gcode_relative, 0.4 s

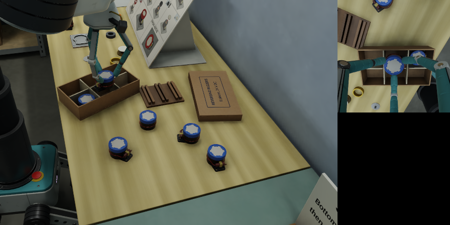R 361 -130 89, 0 0 -100, -100 -5 0, 38, tips 0 -25 199, 22 13 199, -22 14 199. Base. Camera 370 -902 624, 16 74 -66, 98 -16 6

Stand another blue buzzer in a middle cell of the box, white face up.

G91 G1 X0.6 Y0.5 Z-23.3 A0.0 B0.0 C0.0 S23.8
M100 (index) -1.2 0.0 -0.7
